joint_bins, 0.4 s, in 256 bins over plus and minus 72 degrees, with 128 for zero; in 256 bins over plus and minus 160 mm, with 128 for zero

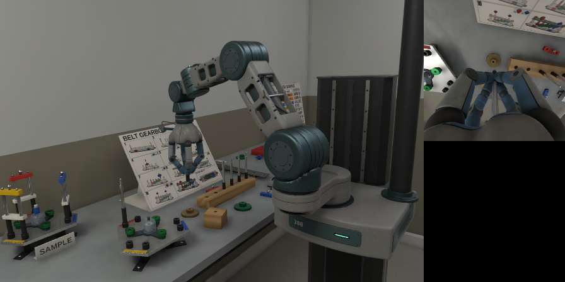R joints 0 99 30 84 0 66 116, 155 -432 164, 0 0 -100, -82 58 0, 6, tips 0 -12 157, 13 0 157, 0 13 157, -12 0 157. Torso joints 587. Base. Camera 901 335 492, -74 -64 -22, -65 76 -4

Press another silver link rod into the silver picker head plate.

124 111 130 124 127 129 151 0 128 130 126 125 128 125 128 125 125 131 128 125 128 128 128 128
